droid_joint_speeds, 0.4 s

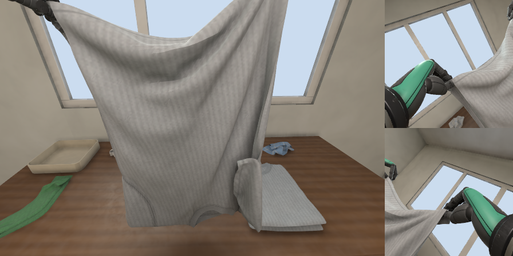R joints 85 41 -12 99 84 -71 2, 462 -177 1543, 60 57 -57, 37 43 82, 0, tips 17 38 125, 21 52 126, 5 49 126, -12 47 121, -28 49 109. L joints 85 63 -25 110 87 -68 23, 458 214 1467, 54 -44 -72, -67 29 -68, 0, tips 14 -43 124, 22 -50 126, 4 -49 125, -13 -47 122, -28 -49 110. Torso joints 331. Base. Head -3 25. Camera 113 -5 1416, 88 -5 -46, -5 -100 0

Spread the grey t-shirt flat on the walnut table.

[-0.14, 0.12, 0.03, 0.15, -0.13, 0.03, 0.18, 1.00, 0.000, 0.000, 0.000, 0.000, 0.000, 0.000, 0.000, 0.000, 0.000, 0.000, 0.000, 0.000, 0.000, 0.000, 0.000, 0.43, -0.22, -0.22, 0.00, -0.66, -0.20, 0.22, 1.00, 0.000, 0.000, 0.000, 0.000, 0.000, 0.000, 0.000, 0.000, 0.000, 0.000, 0.000, 0.000, 0.000, 0.000, 0.000, 0.000, 0.000, 0.000, 0.000, 0.00, 0.00]
